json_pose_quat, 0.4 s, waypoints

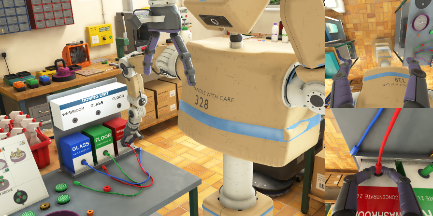R -48 -756 869, 1 -47 -88, 100 3 0, 7, tips 0 -13 145, 0 11 146. L 340 65 1463, 0 0 -100, 0 -100 0, 126, tips 0 75 146, 0 -74 147. Base. Camera 820 631 1660, -59 -73 -35, -76 65 -7
{"right": {"position": [-0.048, -0.756, 0.869], "rotation": [0.175, 0.674, 0.697, -0.170], "gripper": 0.007, "thumb": [0.000, -0.013, 0.145], "index": [0.000, 0.011, 0.146]}, "left": {"position": [0.340, 0.065, 1.463], "rotation": [0.001, -1.000, 0.000, 0.001], "gripper": 0.126, "thumb": [0.000, 0.075, 0.146], "index": [0.000, -0.074, 0.147]}, "base": [0.000, 0.000, 0.000]}

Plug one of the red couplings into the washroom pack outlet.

{"right": {"position": [-0.048, -0.755, 0.869], "rotation": [0.175, 0.675, 0.697, -0.169], "gripper": 0.017, "thumb": [0.000, -0.020, 0.145], "index": [0.000, 0.017, 0.146]}, "left": {"rotation": [0.000, -1.000, 0.000, 0.001]}}
